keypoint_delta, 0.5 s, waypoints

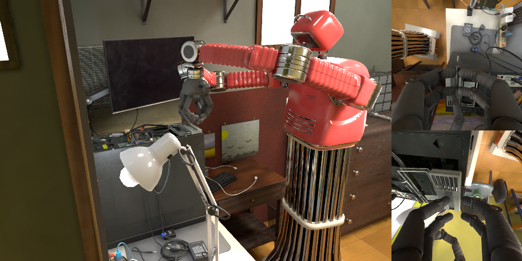R -14 334 1141, 9 80 -59, 89 20 42, 18, tips 19 -19 146, 18 16 146, -18 15 146, -18 -15 146. L -6 299 1058, -1 100 0, -91 -1 -43, 3, tips 19 10 131, 18 -9 131, -18 -9 131, -18 10 131. Camera 758, -1 31 95, 100 3 0

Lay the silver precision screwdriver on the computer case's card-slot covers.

R500502500496499498504501502t500501499i500503501m500503500r500497500 L499500500504501501496501497t500498499i500506496m500506497r500494497
